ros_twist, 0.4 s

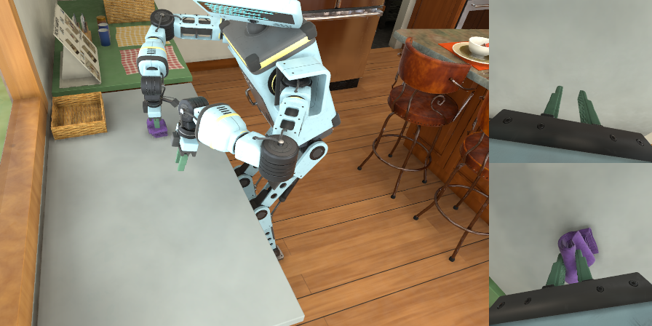R 474 -122 843, -4 -24 -97, 17 96 -24, 19. L 453 266 940, 26 -1 -97, 3 100 0, 30. Base. Camera 596 1180 1741, -28 -70 -65, -94 33 5

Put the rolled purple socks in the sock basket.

right_twist: {linear: {x: 0.003, y: -0.011, z: 0.053}, angular: {x: 0.27, y: -0.04, z: -0.05}}
right_gripper: {position: 0.018}
left_twist: {linear: {x: 0.000, y: 0.000, z: 0.000}, angular: {x: 0.00, y: 0.00, z: 0.00}}
left_gripper: {position: 0.030}
cmd_vel: {linear: {x: 0.000, y: 0.000}, angular: {z: 0.000}}
